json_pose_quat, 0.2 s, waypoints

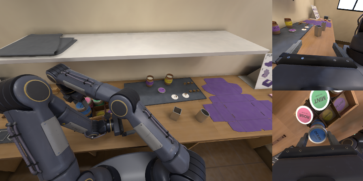R 432 266 157, 0 0 -100, -50 -87 0, 67. L 317 -35 104, 16 -98 -14, -99 -16 0, 110. Base. Head -8 46. Camera 52 -9 635, 68 -9 -73, -13 -99 0
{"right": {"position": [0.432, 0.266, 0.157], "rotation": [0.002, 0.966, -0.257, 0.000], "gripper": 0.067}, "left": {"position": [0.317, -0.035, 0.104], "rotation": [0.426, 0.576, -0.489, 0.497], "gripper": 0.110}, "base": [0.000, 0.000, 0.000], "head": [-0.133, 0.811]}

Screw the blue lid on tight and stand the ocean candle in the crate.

{"right": {"position": [0.431, 0.266, 0.125], "gripper": 0.056}, "head": [-0.131, 0.811]}
